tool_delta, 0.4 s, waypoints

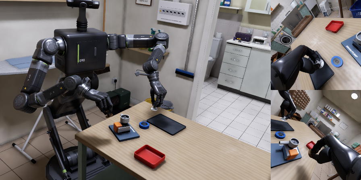R -88 583 1078, 44 89 -14, 85 -46 -27, 5, tips 15 36 124, 24 56 125, 6 57 125, -10 43 56, -22 42 51. L 168 610 1256, -1 100 -1, -55 0 84, 5, tips 15 -35 124, 24 -56 126, 6 -56 125, -10 -43 56, -22 -41 51. Base. Camera 1541, 4 39 92, 100 -9 0

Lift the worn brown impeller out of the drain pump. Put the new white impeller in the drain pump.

R464446548490499503495t501510497i499493497m500496498r500499500l500500500 L600498481500502513495t501491497i499505498m500504498r500500500l500500500 B500500500
